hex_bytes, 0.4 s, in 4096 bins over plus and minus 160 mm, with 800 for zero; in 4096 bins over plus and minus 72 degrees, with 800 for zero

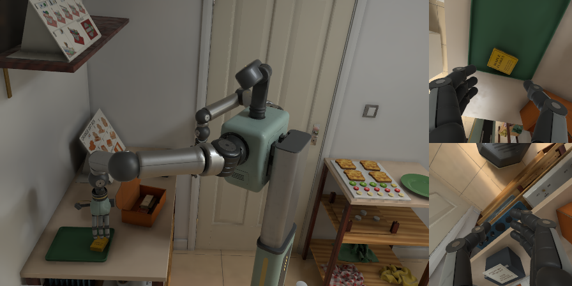R -17 1017 1707, -9 100 -3, -61 -8 -79, 34, tips 0 -26 145, 23 25 147, 0 25 147, -23 25 147. L -379 1017 1217, 0 100 0, -21 0 98, 84, tips 0 52 145, 23 -51 147, 0 -50 146, -23 -50 146. Base. Camera 1972, 4 44 90, 100 -8 0

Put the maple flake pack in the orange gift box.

7FC801802800800800BB68008008008008008008008008008008008008D980683D7FC7FCA04559800800800800800800800800800800800800800800800
